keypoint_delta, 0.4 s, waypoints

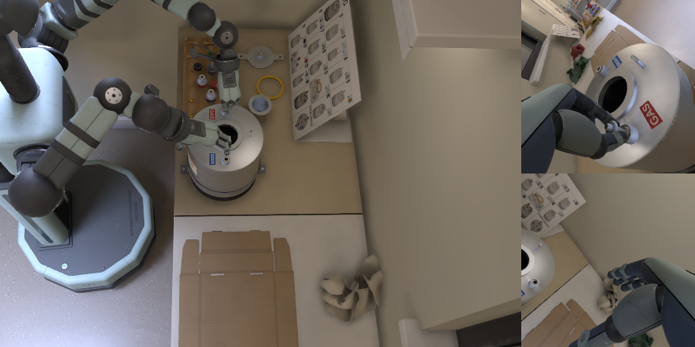R -34 1036 515, 0 100 0, 99 0 14, 81, tips 13 -10 103, 18 89 104, 3 90 105, -11 90 102. L 15 1247 741, 2 100 -4, -19 5 98, 0, tips 13 -31 104, 13 -48 105, 5 -38 53, -8 -36 47. Base. Camera 2264, 8 91 40, 100 -9 0

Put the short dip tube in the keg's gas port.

R500500500500500500500500500 L501504500t501494497i501506498m500500500r500500500 B500500500
